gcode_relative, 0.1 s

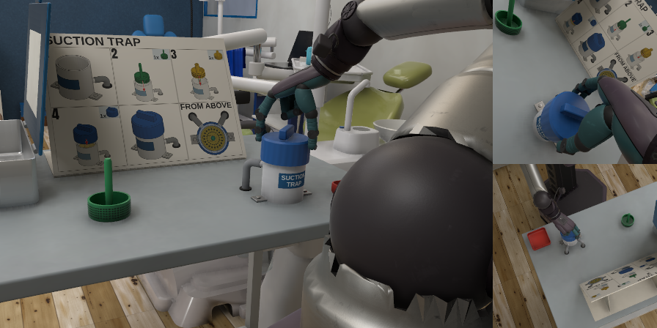R 471 -369 112, 0 0 -100, 97 24 0, 84, tips 14 -3 124, 25 96 125, 6 96 125, -10 42 56, -22 41 51. Camera -52 284 312, 66 -70 -29, -72 -70 5

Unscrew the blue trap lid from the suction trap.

G91 G1 X-0.2 Y-0.5 Z0.6 A0.0 B0.0 C0.0 S94.2
M100 (thumb) 0.1 -4.3 -0.6
M100 (index) 0.0 4.4 -0.5
M100 (middle) -0.1 5.4 0.0
M100 (ring) 0.5 -1.4 1.1
